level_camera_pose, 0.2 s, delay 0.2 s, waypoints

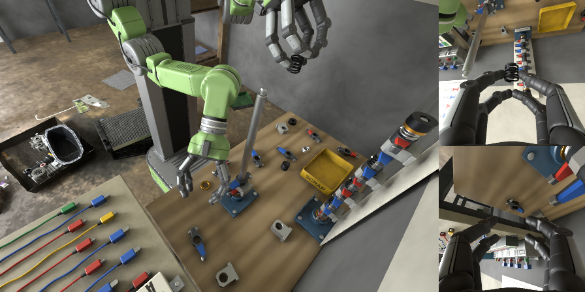R -20 440 235, -15 78 -61, 97 0 -24, 48, tips 18 -32 147, 18 32 147, -18 32 146, -18 -32 147. L 161 158 364, 32 75 -58, 87 0 49, 19, tips 19 17 146, 18 -18 146, -18 -5 142, -18 7 142. Base. Camera 1285, 4 75 66, 100 -5 0
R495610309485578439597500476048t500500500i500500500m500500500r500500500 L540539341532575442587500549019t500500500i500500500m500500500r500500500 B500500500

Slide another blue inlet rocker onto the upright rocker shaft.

R493621290519575437596500528048 L524534323532573440588501548005t500487495i500519492m500507497r500493497
